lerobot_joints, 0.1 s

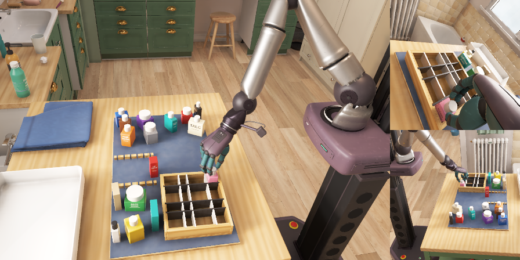R joints 47 50 40 124 -19 -11 -40, 473 10 102, 5 1 -100, 84 55 5, 28, tips 15 25 124, 24 68 125, 7 69 126, -10 40 62, -21 39 58. Torso joints 811. Base. Camera 707 745 872, -17 -76 -63, -98 17 6
{"j1.pos": 47.4, "j2.pos": 50.0, "j3.pos": 39.7, "j4.pos": 124.0, "j5.pos": -18.6, "j6.pos": -11.0, "j7.pos": -40.1, "grip.pos": 30, "thumb_x.pos": 14.8, "thumb_y.pos": 25.5, "thumb_z.pos": 124.0, "index_x.pos": 23.6, "index_y.pos": 68.4, "index_z.pos": 125.1, "middle_x.pos": 6.9, "middle_y.pos": 69.2, "middle_z.pos": 125.6, "ring_x.pos": -9.8, "ring_y.pos": 40.5, "ring_z.pos": 62.1, "little_x.pos": -21.4, "little_y.pos": 39.4, "little_z.pos": 57.5, "t1.pos": 810.5, "forward.pos": 0.0, "left.pos": 0.0, "turn_left.pos": 0.0}

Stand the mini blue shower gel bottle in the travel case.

{"j1.pos": 50.6, "j2.pos": 45.8, "j3.pos": 43.7, "j4.pos": 124.4, "j5.pos": -18.1, "j6.pos": -6.7, "j7.pos": -38.3, "grip.pos": 30, "thumb_x.pos": 15.0, "thumb_y.pos": 25.8, "thumb_z.pos": 124.0, "index_x.pos": 23.6, "index_y.pos": 68.2, "index_z.pos": 125.1, "middle_x.pos": 6.8, "middle_y.pos": 69.2, "middle_z.pos": 125.6, "ring_x.pos": -9.8, "ring_y.pos": 40.6, "ring_z.pos": 63.4, "little_x.pos": -21.4, "little_y.pos": 39.4, "little_z.pos": 59.5, "t1.pos": 810.5, "forward.pos": -0.1, "left.pos": -0.2, "turn_left.pos": 0.0}
